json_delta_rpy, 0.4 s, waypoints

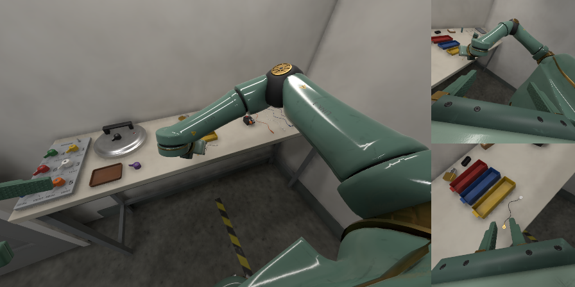R 565 -159 54, 47 -44 -76, -67 -74 1, 27. L 344 136 287, 4 -96 -29, -94 -13 32, 110. Camera 178 -38 464, 63 -33 -70, -47 -89 0

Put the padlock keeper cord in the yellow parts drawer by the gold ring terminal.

{"right": {"position": {"x": 11.1, "y": -8.4, "z": -23.8}, "rotation": {"roll": 0.2, "pitch": -0.1, "yaw": -4.0}}, "left": {"position": {"x": -0.1, "y": 0.0, "z": 0.1}}}
